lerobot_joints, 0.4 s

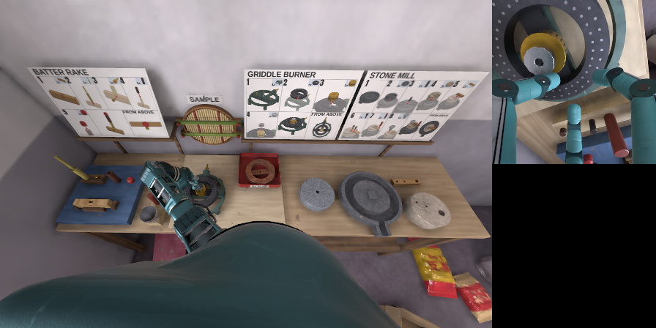R joints -59 34 57 -39 -96 -84, 379 370 940, 0 0 -100, -77 63 0, 46, tips 0 -28 151, 29 17 153, -29 17 152. Torso joints 833. Base. Camera 97 21 1715, 53 14 -84, 26 -97 0
{"j1.pos": -59.2, "j2.pos": 33.6, "j3.pos": 57.4, "j4.pos": -39.5, "j5.pos": -96.2, "j6.pos": -83.9, "grip.pos": 31, "thumb_x.pos": 0.0, "thumb_y.pos": -27.8, "thumb_z.pos": 151.3, "index_x.pos": 28.8, "index_y.pos": 16.6, "index_z.pos": 152.6, "middle_x.pos": -28.7, "middle_y.pos": 16.6, "middle_z.pos": 152.5, "t1.pos": 832.8, "forward.pos": 0.0, "left.pos": 0.0, "turn_left.pos": 0.0}

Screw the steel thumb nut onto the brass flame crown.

{"j1.pos": -55.7, "j2.pos": 29.7, "j3.pos": 64.4, "j4.pos": -39.9, "j5.pos": -96.2, "j6.pos": -88.6, "grip.pos": 35, "thumb_x.pos": 0.0, "thumb_y.pos": -35.4, "thumb_z.pos": 153.2, "index_x.pos": 28.7, "index_y.pos": 16.9, "index_z.pos": 152.6, "middle_x.pos": -28.3, "middle_y.pos": 16.7, "middle_z.pos": 152.4, "t1.pos": 832.7, "forward.pos": 0.1, "left.pos": 0.0, "turn_left.pos": 0.0}
